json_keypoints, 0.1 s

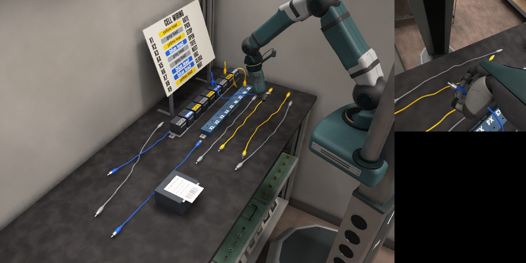R 493 14 134, 13 -49 -86, -67 60 -44, 0, tips 18 37 105, 19 59 107, 6 45 63. Base. Camera -352 1096 1027, 59 -50 -63, -64 -77 0
{"arm": {"points": [478.0, 73.2, 237.3, 500.2, 7.9, 138.7, 486.8, 19.8, 129.8], "thumb": [18.0, 37.0, 105.3], "index": [19.4, 59.1, 106.9], "middle": [6.5, 44.6, 62.6]}, "base": [0.0, 0.0, 0.000]}

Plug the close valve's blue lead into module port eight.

{"arm": {"points": [482.0, 67.5, 241.5, 514.8, -2.5, 149.2, 505.7, 11.1, 137.8], "thumb": [18.3, 51.0, 97.2], "index": [21.4, 44.6, 98.4], "middle": [6.5, 44.7, 62.6]}}
